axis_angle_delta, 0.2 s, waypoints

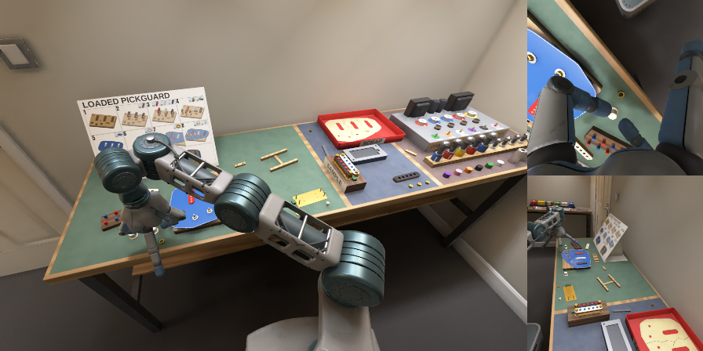R 395 442 48, 10 3 -99, -28 96 0, 21, tips 0 -20 127, 124 0 138, 0 20 128, -124 0 138. Base. Head -3 44. Camera 22 160 616, 72 -3 -69, -5 -100 0

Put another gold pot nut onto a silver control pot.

position: -0.6 0.3 -2.8; rotation: 0.00 0.00 -1.00 4.0; gripper: 2.1; thumb: 0.0 0.0 0.0; index: 0.0 0.0 0.0; middle: 0.0 0.0 0.0; ring: 0.0 0.0 0.0
base: 0.0 0.0 0.0
head: 0.1 0.0
